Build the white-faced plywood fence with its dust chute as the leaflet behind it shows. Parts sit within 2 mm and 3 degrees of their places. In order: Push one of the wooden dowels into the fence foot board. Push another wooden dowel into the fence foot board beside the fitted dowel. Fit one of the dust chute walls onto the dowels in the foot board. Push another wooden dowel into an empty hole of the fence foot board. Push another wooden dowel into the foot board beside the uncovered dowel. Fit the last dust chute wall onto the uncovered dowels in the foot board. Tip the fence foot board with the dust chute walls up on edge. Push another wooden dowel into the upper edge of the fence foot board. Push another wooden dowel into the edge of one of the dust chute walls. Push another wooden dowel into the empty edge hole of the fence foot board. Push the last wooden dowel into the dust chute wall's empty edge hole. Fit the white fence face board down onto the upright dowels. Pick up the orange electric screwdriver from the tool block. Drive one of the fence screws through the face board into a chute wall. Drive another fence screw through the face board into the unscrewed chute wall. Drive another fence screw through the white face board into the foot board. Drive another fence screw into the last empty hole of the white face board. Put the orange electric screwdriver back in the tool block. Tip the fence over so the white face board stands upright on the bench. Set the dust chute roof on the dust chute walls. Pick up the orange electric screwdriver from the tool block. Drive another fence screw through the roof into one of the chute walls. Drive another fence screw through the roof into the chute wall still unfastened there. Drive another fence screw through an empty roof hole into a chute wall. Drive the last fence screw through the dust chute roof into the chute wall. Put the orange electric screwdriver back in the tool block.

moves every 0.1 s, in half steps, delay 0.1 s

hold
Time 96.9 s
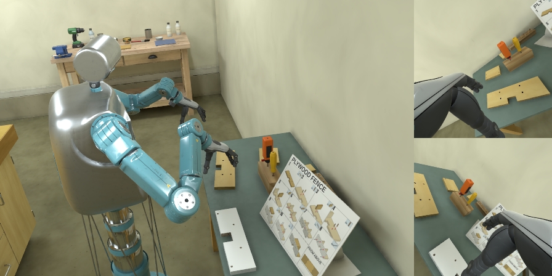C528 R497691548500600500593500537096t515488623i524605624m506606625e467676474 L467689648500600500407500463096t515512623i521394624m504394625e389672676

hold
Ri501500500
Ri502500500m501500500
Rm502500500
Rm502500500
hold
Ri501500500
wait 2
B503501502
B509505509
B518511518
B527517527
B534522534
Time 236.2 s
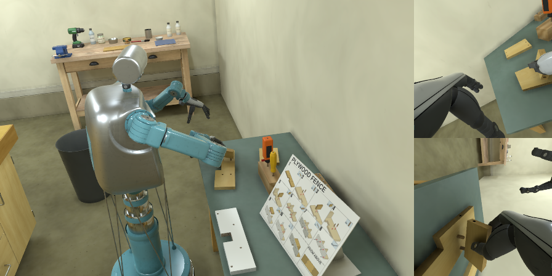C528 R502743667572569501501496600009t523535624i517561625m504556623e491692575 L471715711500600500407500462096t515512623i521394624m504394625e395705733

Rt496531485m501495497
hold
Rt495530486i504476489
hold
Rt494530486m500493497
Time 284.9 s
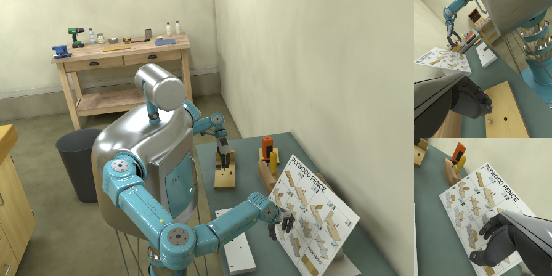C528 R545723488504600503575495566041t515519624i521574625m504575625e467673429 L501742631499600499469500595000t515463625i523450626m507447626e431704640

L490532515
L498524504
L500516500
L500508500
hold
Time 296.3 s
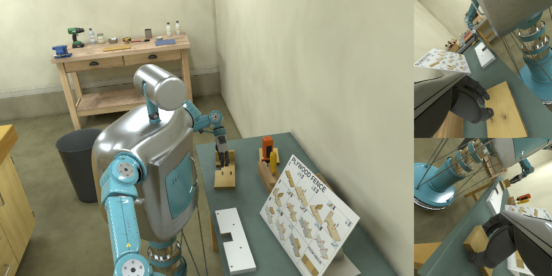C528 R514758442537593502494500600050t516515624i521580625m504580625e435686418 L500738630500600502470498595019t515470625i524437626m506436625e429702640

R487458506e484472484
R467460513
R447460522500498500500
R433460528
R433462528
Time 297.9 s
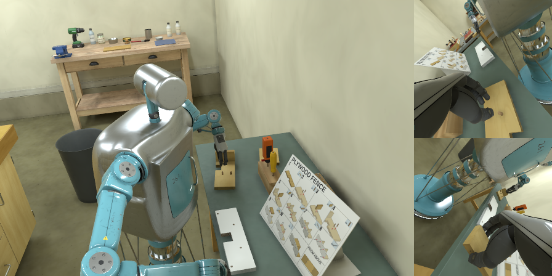C528 R498742454537593504490500600050t516515624i521580625m504580625e420673414 L498738634500600503467497594019t515470625i524437626m506436625e426702643

B477537557
B474542564
B471544569
B470545571
B471544570
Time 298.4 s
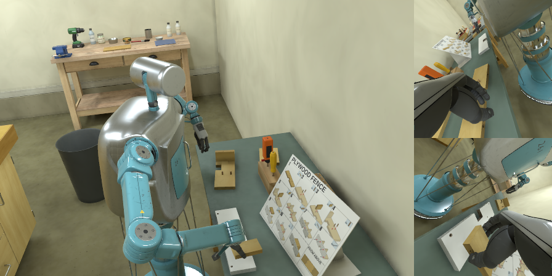C528 R511741496535593512468500595050t516515624i521580625m504580625e445673439 L471738672499600502447498585019t515470625i524437626m506436625e399702664

B473541566
B476537559
B481531549
B486523537
B491515524
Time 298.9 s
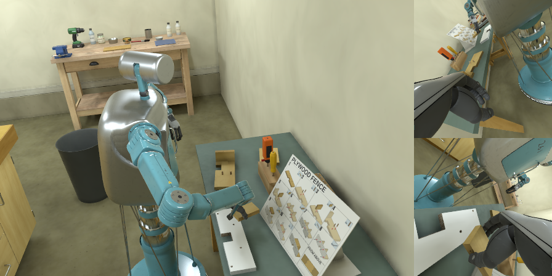C528 R514741543531593519447500584050t516515624i521580625m504580625e464673471 L433738703499600502428498569019t515470625i524437626m506436625e365702678

B496506510
hold
hold
hold
hold
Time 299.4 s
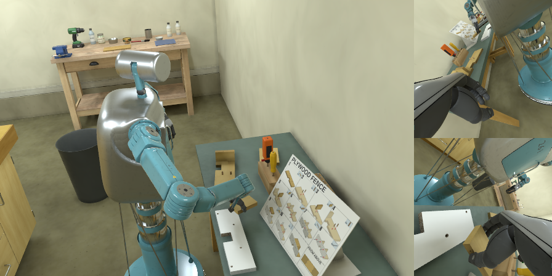C528 R514741550530593521443500582050t516515624i521579625m504580625e466673477 L426738707499600502425498566018t515470625i524437626m506436625e359702680

hold
hold
R499496514501510518500
R498492530500520537500
R501492536499524544500
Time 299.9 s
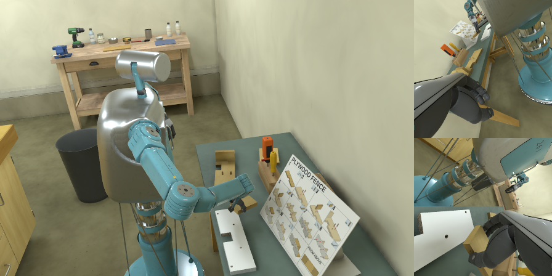C528 R513741551526594520445497584050t516515624i521579625m504580625e467674478 L426738707499600502425498566018t515470625i524437626m506436625e359702680

R500494534499526544500
R498494533499526544500
R498496533499526544500
R499496535501524543500
R498496533501524543500
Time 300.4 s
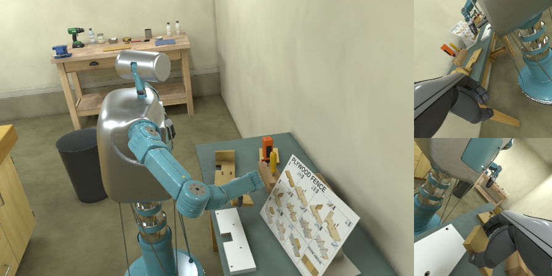C528 R512739560491598517471481594050t516515624i521579625m504580625e475679486 L426738707499600502425498566018t515470625i524437626m506436625e359702680

R496496534499526544500
R495496532499526544500e519508522
R495496532501524543500
R494498531500524541500
R492500532499526544500
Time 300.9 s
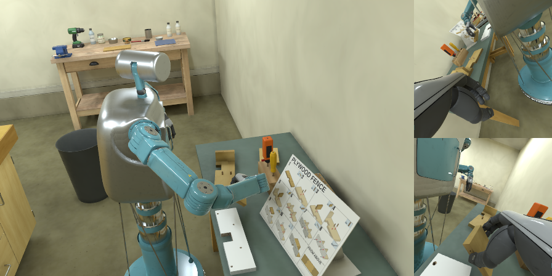C528 R509738570457587523502475597050t516515624i521579625m504580625e481683492 L426738707499600502425498566018t515470625i524437626m506436625e359702680

R491498530499526544500
R490498528501524543500
R490500528501524543500
R490500528501526543500
R490500528499526544500e496512505
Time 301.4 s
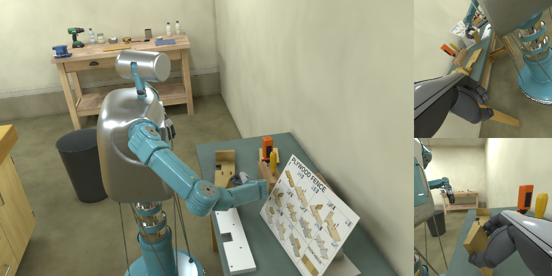C528 R506737578433565535532483593050t516515624i521579625m504580625e481687496 L426738707499600502425498566018t515470625i524437626m506436625e359702680

R490502528501524543500e494516506
R491506525501524540500e487526505
R493514517501516527500e486526508
R496520509500508513500
R498518505
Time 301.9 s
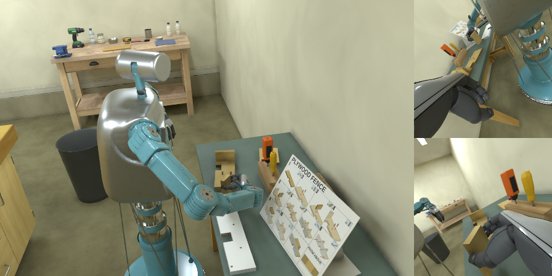C528 R503737585423539551554499584050t516515624i521579625m504580625e479693498 L426738707499600502425498566018t515470625i524437626m506436625e359702680

R497514504
R500506500
hold
hold
hold
